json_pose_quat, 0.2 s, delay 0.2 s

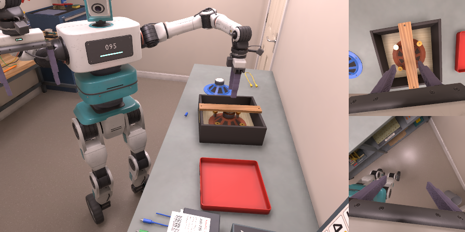R 297 -325 360, 0 0 -100, 0 -100 0, 128. L 461 438 193, 0 0 -100, 78 -62 0, 70. Base. Camera 1123 -366 717, -68 49 -55, 57 82 2
{"right": {"position": [0.297, -0.325, 0.360], "rotation": [0.000, -1.000, 0.001, 0.000], "gripper": 0.128}, "left": {"position": [0.461, 0.438, 0.193], "rotation": [0.001, 0.901, 0.433, -0.001], "gripper": 0.070}, "base": [0.000, 0.000, 0.000]}

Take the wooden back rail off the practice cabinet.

{"left": {"position": [0.465, 0.433, 0.171], "rotation": [0.000, 0.901, 0.433, 0.000]}}
